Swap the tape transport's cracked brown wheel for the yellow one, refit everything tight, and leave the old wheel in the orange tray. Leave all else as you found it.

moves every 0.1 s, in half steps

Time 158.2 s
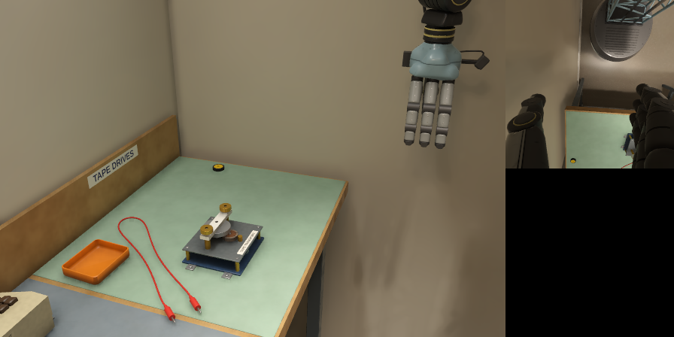C526 R595594503500600501467500406152t500408676i530590678m500590678r470590678e609411497

hold
Ri500503499r500503499
Ri500513494r500513494
Ri500520490r500520490
Ri500528482r500528482
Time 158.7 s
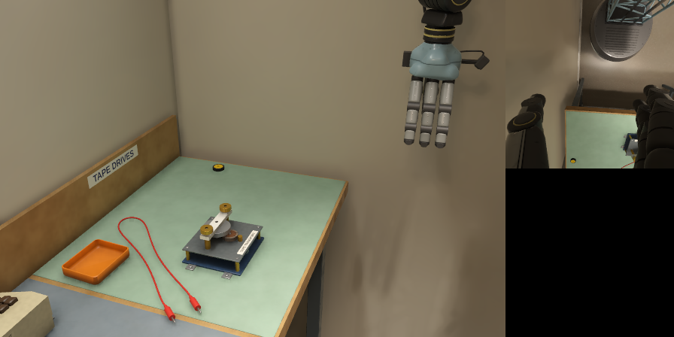C526 R595594503500600501467500406152t500408676i530605672m500590678r470605672e609411497

Ri500522485r500522485
Ri500515489r500515489
Ri500508494r500508494
hold
hold
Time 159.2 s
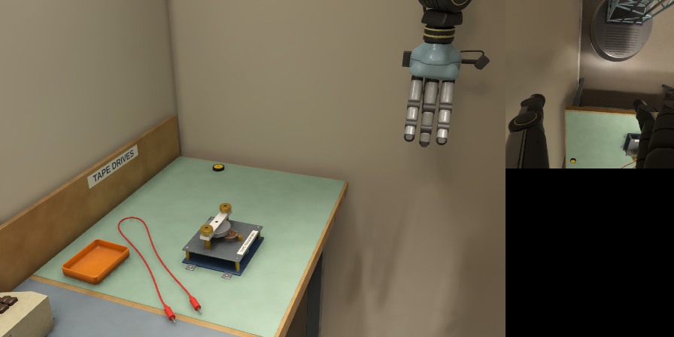C526 R595594503500600501467500406152t500407676i530624657m500590678r470624657e609411497

R493496498500508500500t500504500m500497500e486496492
R484492498500522500500t500507500m500493500e474492482
R471486496500536500500t500510500m500490500e482488481
R452478493500562500500t500511500m500489500e500486483
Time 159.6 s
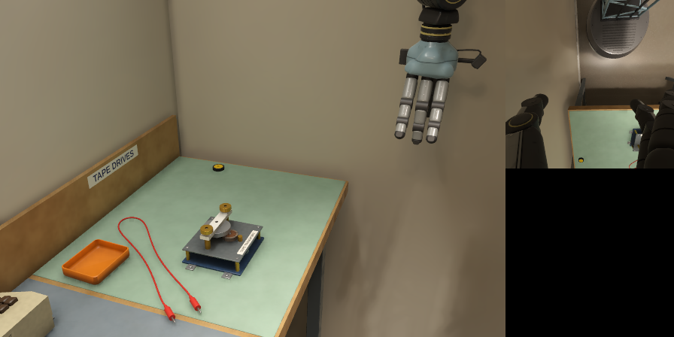C526 R592593503500600501454500411146t500414676i530624658m500583679r470624658e606409494

R436468488500586500500t500510499m500490499e503480480
R422462487499604498500t500508499m500490499e491476471
R415460485499608498500t500507499m500489499e478476464
R413460486500610500500t500506500m500489500e472476459
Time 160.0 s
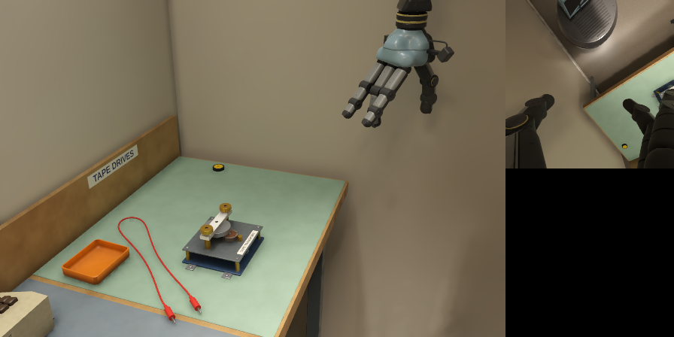C526 R577585500501600501409501459122t500425676i530624658m500570678r470624658e604405488

R418458486502612499500t500507500m500489500e466476455
R418458488500612500500t500507500m500489500e462478450
R418460486500612500500t500508500m500488500e459480447
R416460487500612500500t500509500m500488500
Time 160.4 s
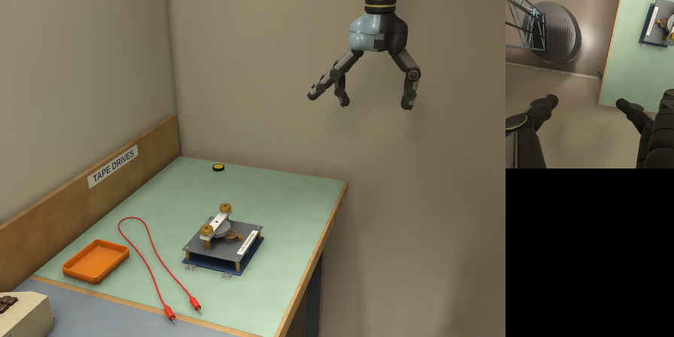C526 R561577498501600500407501536102t500432676i530624658m500557678r470624658e596400478

R418458486500612500500t500509500m500488498
R418458486500612500500t500509500m500488492
R418460486502610499500t500509500m500488488
R420460486502608499500t500509500m500489485
